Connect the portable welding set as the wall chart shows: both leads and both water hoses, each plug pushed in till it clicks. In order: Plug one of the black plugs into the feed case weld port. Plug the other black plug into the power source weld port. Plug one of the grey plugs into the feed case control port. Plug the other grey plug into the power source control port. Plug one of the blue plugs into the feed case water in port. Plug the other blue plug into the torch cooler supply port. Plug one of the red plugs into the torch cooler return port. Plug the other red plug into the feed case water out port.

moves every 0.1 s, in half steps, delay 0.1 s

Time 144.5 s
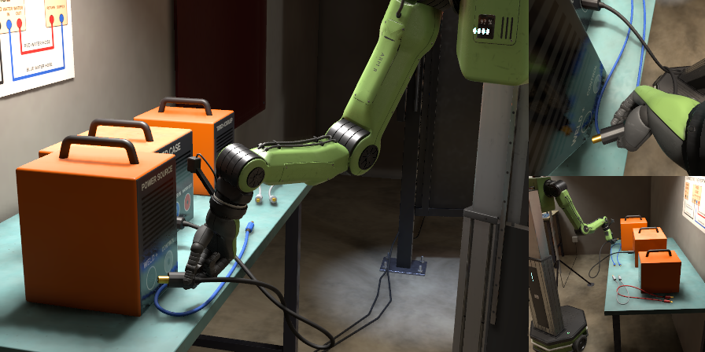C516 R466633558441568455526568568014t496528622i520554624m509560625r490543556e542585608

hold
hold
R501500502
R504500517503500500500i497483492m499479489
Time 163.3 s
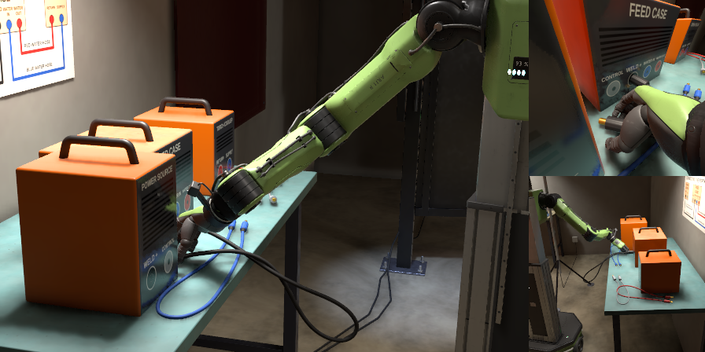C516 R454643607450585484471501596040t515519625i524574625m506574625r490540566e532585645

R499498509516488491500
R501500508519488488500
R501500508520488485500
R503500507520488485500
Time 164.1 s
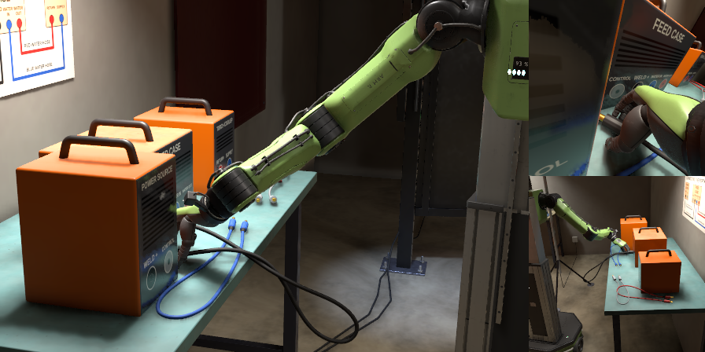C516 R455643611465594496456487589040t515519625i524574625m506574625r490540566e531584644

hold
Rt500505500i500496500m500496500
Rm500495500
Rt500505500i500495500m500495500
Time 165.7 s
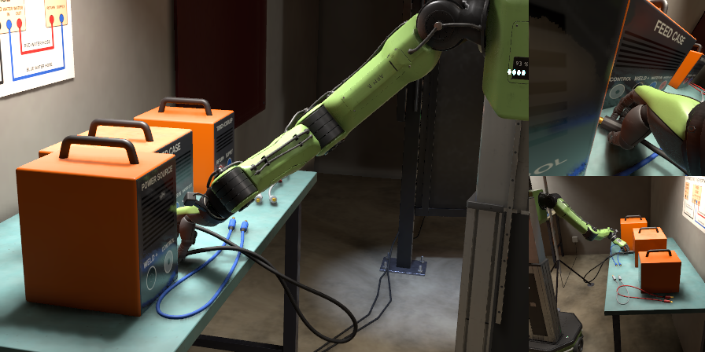C516 R455643611466594497455486588020t515530624i524566625m506563625r490540562e531584644

Rr500500497
hold
R502498499r500501498
R506482500502502504500
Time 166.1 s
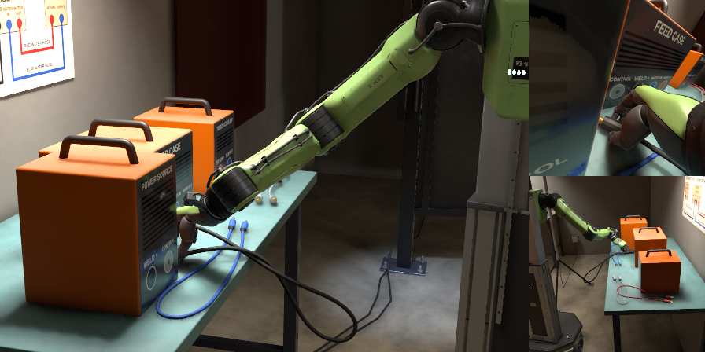C516 R455643611466594497455486588020t515530624i523566625m505563625r490540558e531584644

R513464499502504506500
R529456497499512509500m500482491r500501499
R546458491494520511500
R558468482489524511500
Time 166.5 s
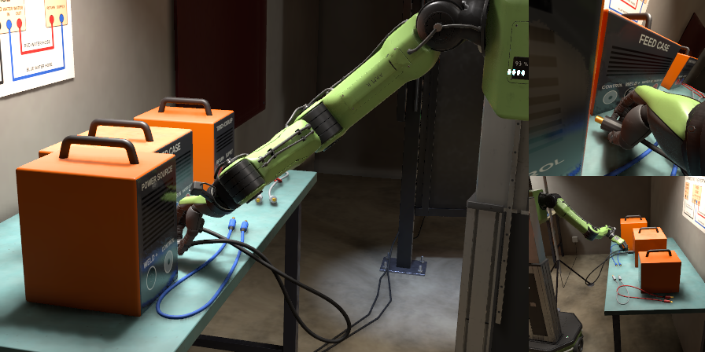C516 R459636610461592499462484591020t514530624i523566625m507563625r490542557e530583646

R563480474484522509500r499501499
R561488466482518508500
R558490463482516503500
R547492467486512502500t509536483m498480490
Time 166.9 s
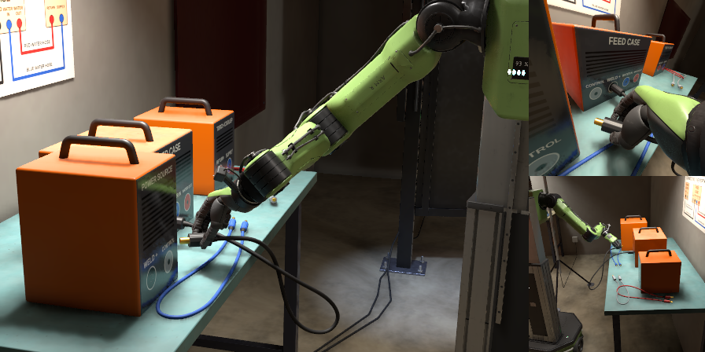C516 R471632604454589495476493597019t511530624i523565625m507564625r489543556e533585647

R533494475487508501500
R518498486494506500500t511536483
hold
Rt512536483
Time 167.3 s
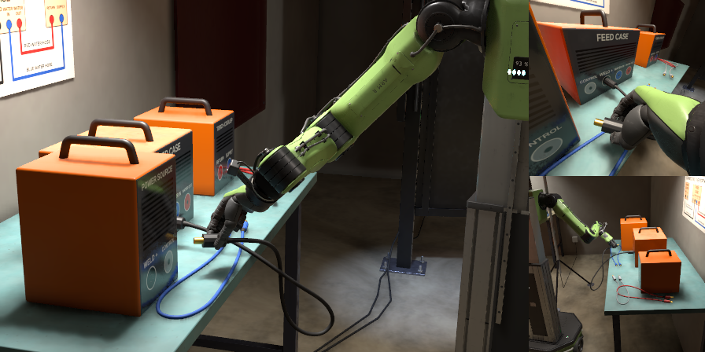C516 R477630600453588491481500598019t511530624i524564625m508565625r489543556e536588645

hold
hold
hold
R504500498
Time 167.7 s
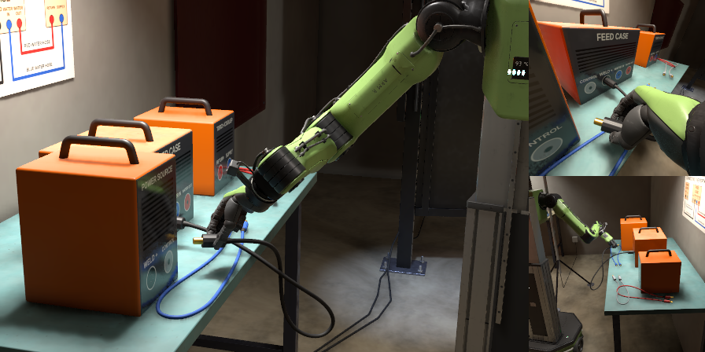C516 R477631600453588491481500598019t512530624i524565625m508564625r489543556e536588645

hold
Rt512536483m497479489
hold
hold
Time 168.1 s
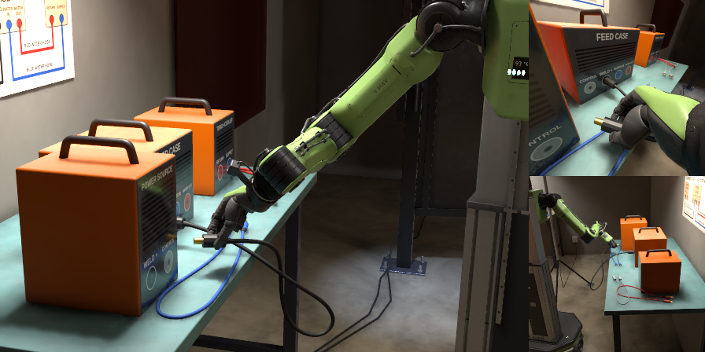C516 R477631600453588491481500598019t515530624i523565625m504563625r489543556e536588645

R501500497m501481491
hold
hold
hold
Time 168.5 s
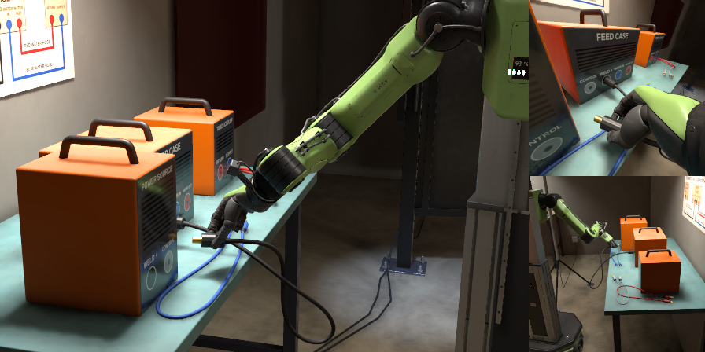C516 R477631600453588491481500598019t517530624i524566625m507563625r489543556e536588645

hold
hold
Rt506536483i497480492m498481490
hold
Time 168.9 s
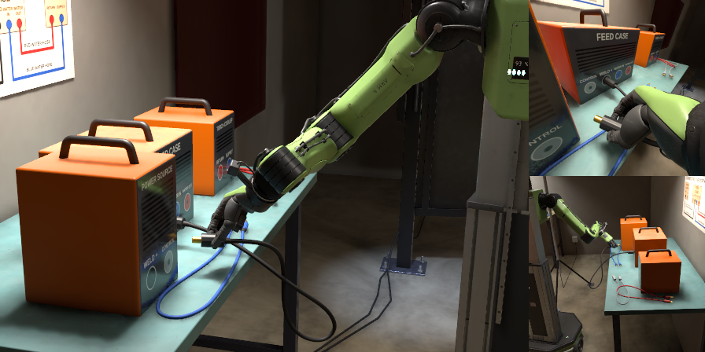C516 R477631600453588491481500598019t517530624i523566625m507563625r489543556e536588645

hold
R498502479493506499500
R495506457485512500500
R491506437478518499500
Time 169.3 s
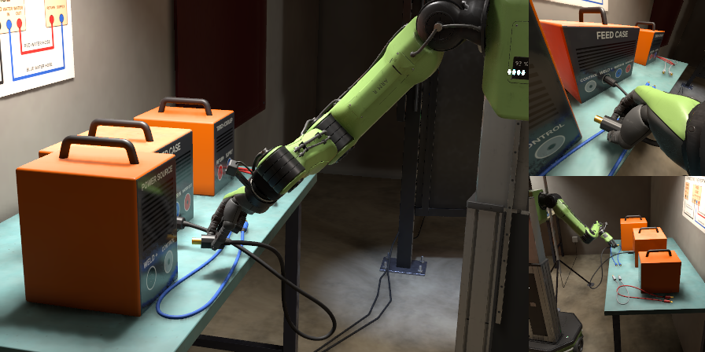C516 R477631596453588489485505599019t516530624i523566625m506563625r489543556e536590641

R490506424475522497500
R489504418475524497500
R489502416475522497500
R486502415475522497500
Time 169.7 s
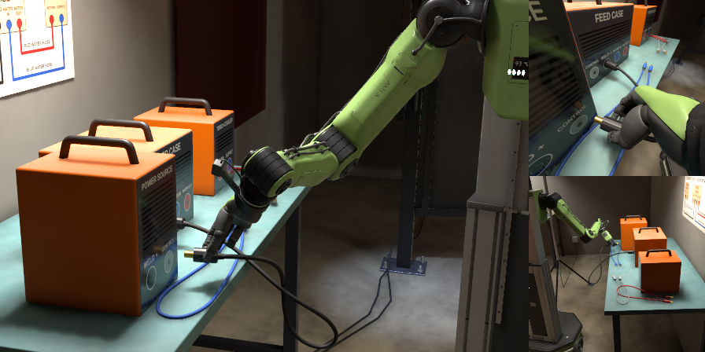C516 R474632582452586482499520598019t516530624i523565625m506563625r489543556e536593629

R484502416475524497500
R480504417477528497500
R475504424480528498500
R473506440484520498500
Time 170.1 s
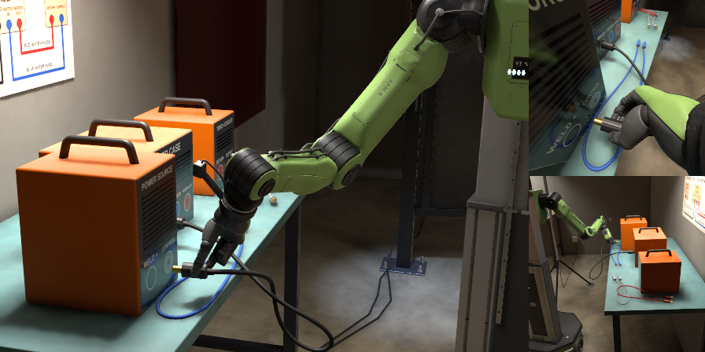C516 R470633565450583476517536592019t513530624i523565625m506564625r489543556e535593611

R476504458488512498500
R486504478494506500500
R496500491
hold
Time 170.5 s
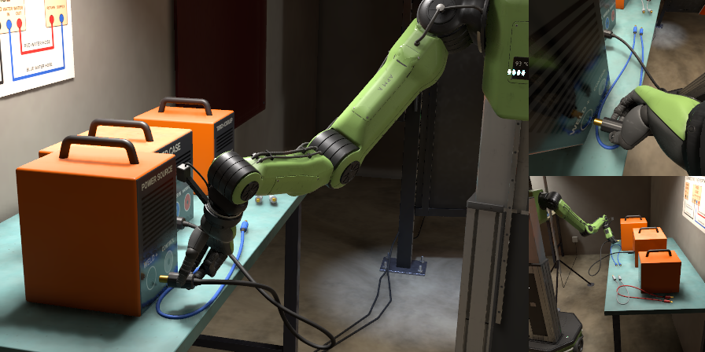C516 R466634558449582474523542588019t513530624i523565625m506564625r489543556e533589601

hold
hold
hold
hold
R490502496498508501500
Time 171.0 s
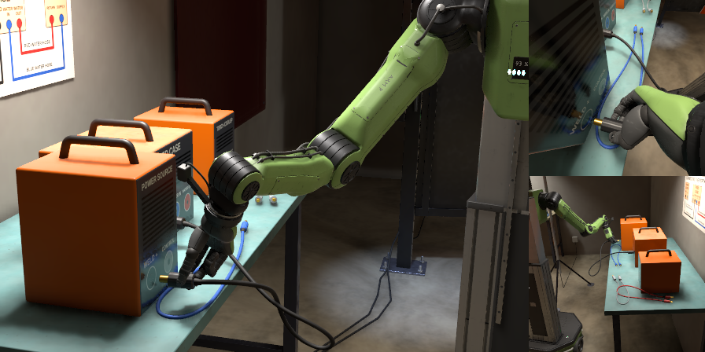C516 R466634558449582474523542588019t513530624i523565625m506564625r489543556e533590601

R481502495496512502500
R485500495496510502500t511535484m499479489
R494500496
hold
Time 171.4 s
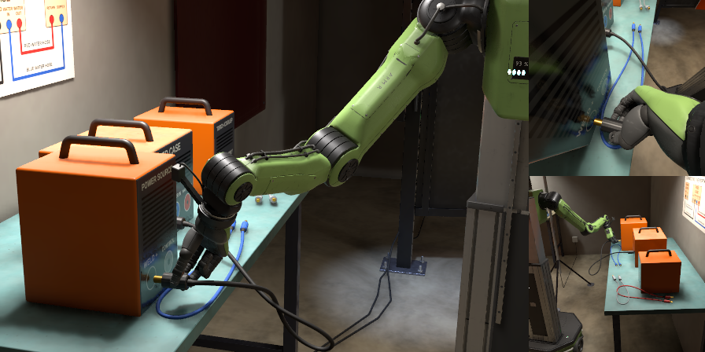C516 R463634558447581476527544586019t513530624i523565625m506564625r489543556e532588599

hold
R500498496
R498498496
R495498498
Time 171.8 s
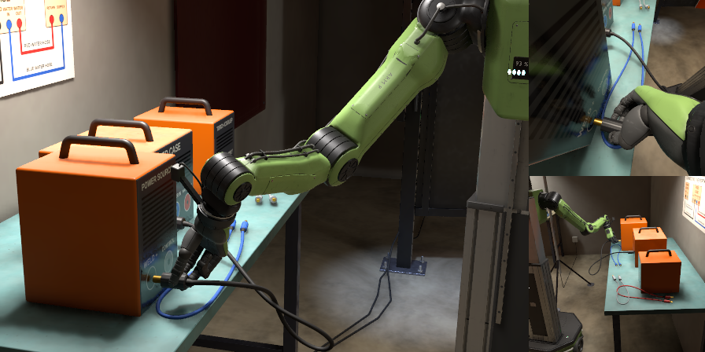C516 R463634558446581475527544586019t514530624i523565625m506564625r489543556e532588599

R493498499
R493498499
R493500499t512536484
hold
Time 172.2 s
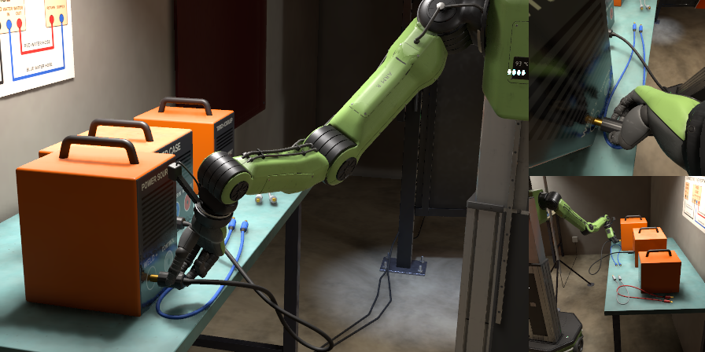C516 R461633558446581476527544586019t514530624i523565625m506564625r489543556e531587599

hold
hold
R497500499
R495500498
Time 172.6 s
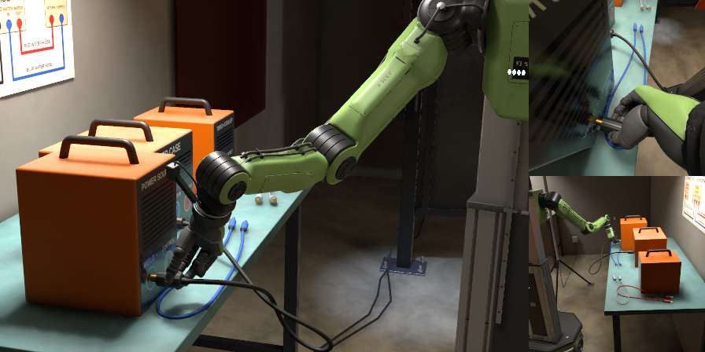C516 R461633558446581476527544586019t514530624i523565625m506564625r489543556e531587598

R493498499
R491498499
hold
hold
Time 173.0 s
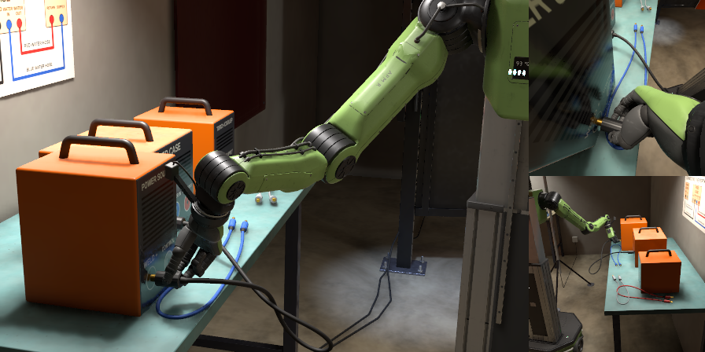C516 R460633558447581476527544586019t514530624i523565625m506564625r489543556e530586598

hold
R493502499
R493504499
R491504499
R487502501
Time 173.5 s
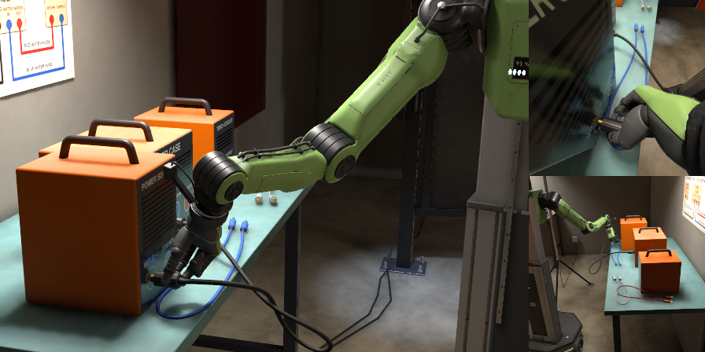C516 R460634558446581476527544586019t514530624i523565625m506564625r489543556e530586598

R486502502
R486502502
R484502503500502500500
R481500501
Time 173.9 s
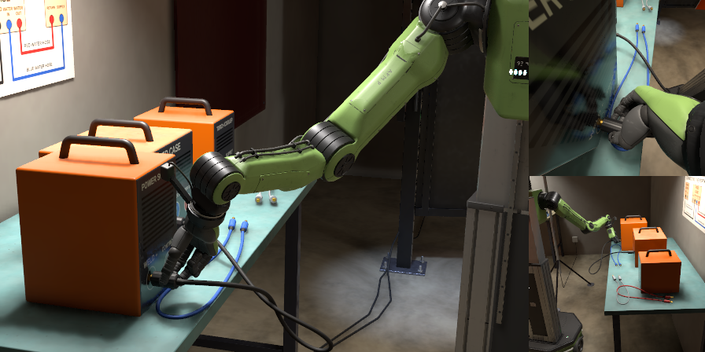C516 R459634559447581476527543586019t513530624i523565625m505564625r489543556e529585598

R483500501
hold
Rt514536483m500479489
hold
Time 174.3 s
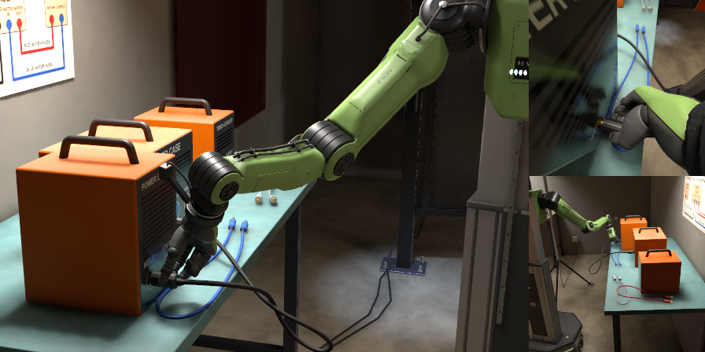C516 R458634559447581476528543586019t513530624i523565625m505564625r489543556e529585597

hold
hold
hold
R487498499
R485498500
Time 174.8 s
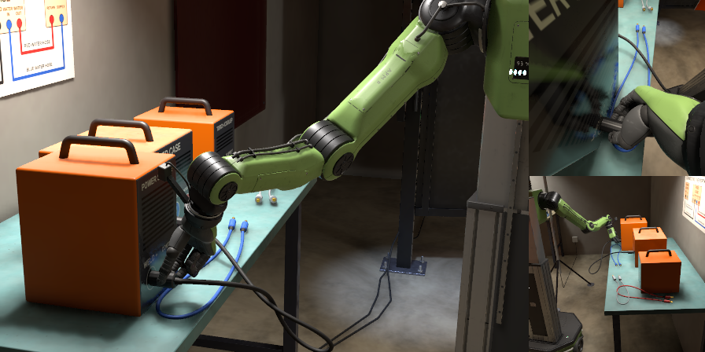C516 R458634559447581476528543586019t514530624i523565625m509564625r489543556e529585597

R483498501
R481498501
Rt514536483m497478488
Rt506537483i498482494m497482492
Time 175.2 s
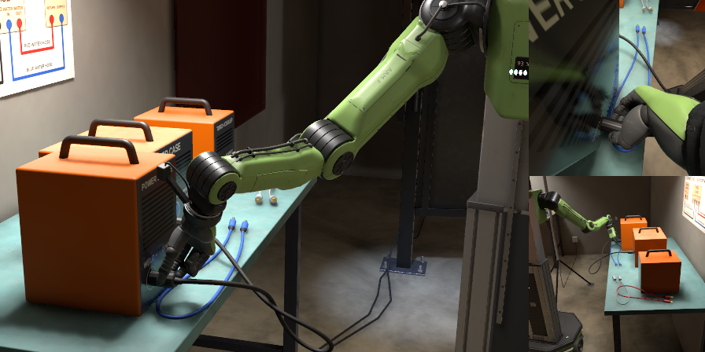C516 R457634559447582477528543586019t514530624i523565625m509564625r489543556e529584597

hold
hold
hold
hold
R491500499
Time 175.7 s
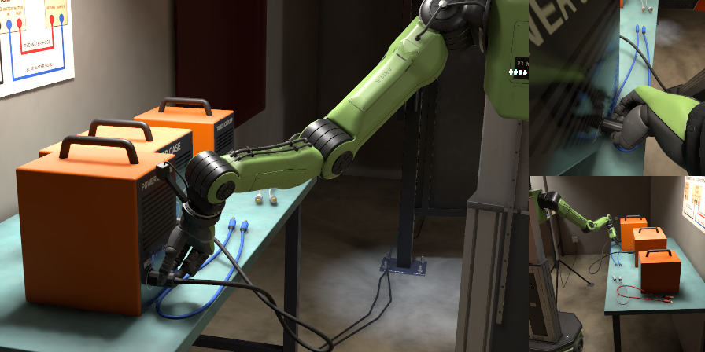C516 R457634559447581477529543586019t511531623i523565625m507565625r489543556e528584597

R499498498
R505498496
R510498494
R513498495
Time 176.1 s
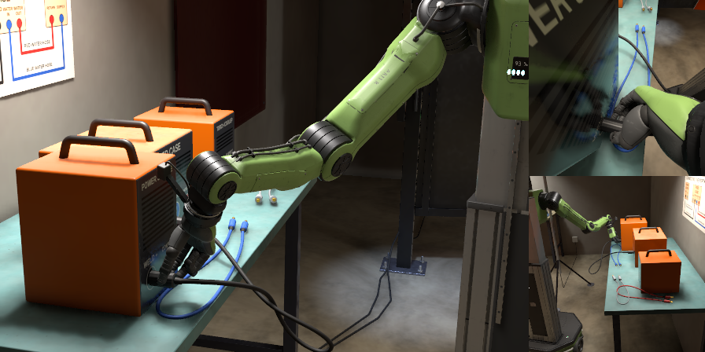C516 R457634559446581477528543586019t512531624i524565625m507565625r489543556e529585597

R515498494i497480493m498480491
hold
R514498492
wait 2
R502502495
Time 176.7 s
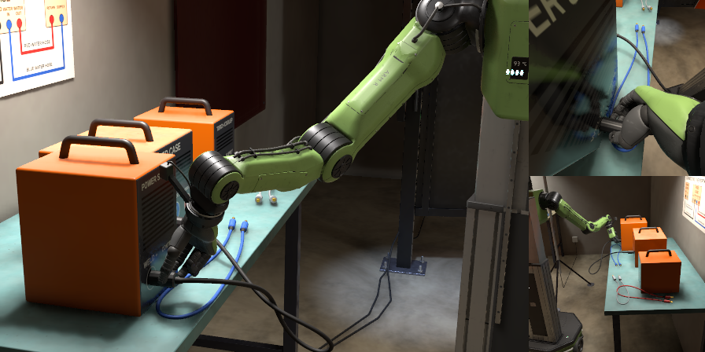C516 R458634559446581476528544585019t513531624i525565625m508565626r489543556e529586598

R495504498
R495504498
R495504498
hold
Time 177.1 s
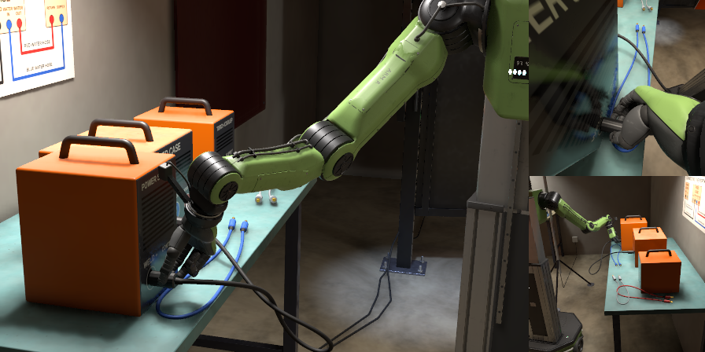C516 R458634559446581476528543586019t512531624i524565625m508565626r489543556e529585597

hold
R499502498
hold
hold
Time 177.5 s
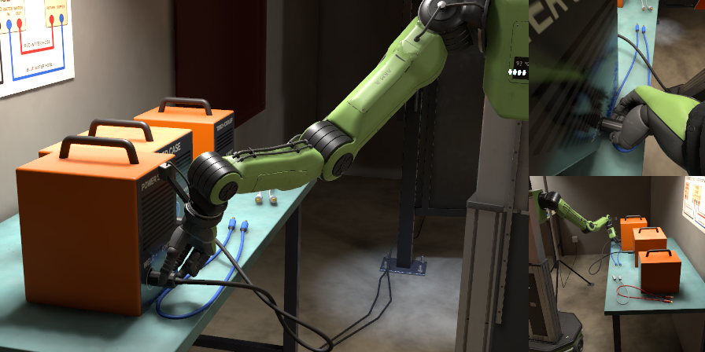C516 R458634559446581477528543586019t512531624i524565625m508565626r489543556e529585597

Rt509535483i496480492
R500500500
hold
hold
hold
